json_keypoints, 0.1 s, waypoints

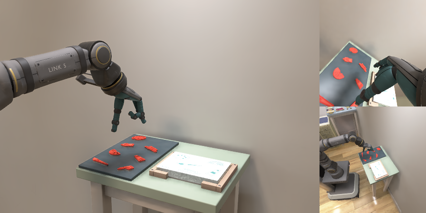R 462 57 110, 0 0 -100, 100 0 0, 61, tips 13 -10 103, 13 88 104, 5 38 69. Base. Camera -47 -595 378, 66 70 -26, 73 -69 -1
{"arm": {"points": [461.5, 57.6, 230.0, 421.0, 57.4, 109.9, 502.1, 57.4, 110.0], "thumb": [12.7, -10.5, 103.3], "index": [13.1, 88.3, 104.1], "middle": [4.9, 38.0, 68.8]}, "base": [0.0, 0.0, 0.000]}

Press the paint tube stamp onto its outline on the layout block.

{"arm": {"points": [461.5, 57.2, 230.0, 421.2, 57.2, 109.9, 502.0, 57.2, 110.0], "thumb": [12.6, -10.3, 103.3], "index": [12.3, 89.0, 104.2], "middle": [5.4, 36.3, 62.6]}, "base": [-0.5, -1.1, 0.000]}
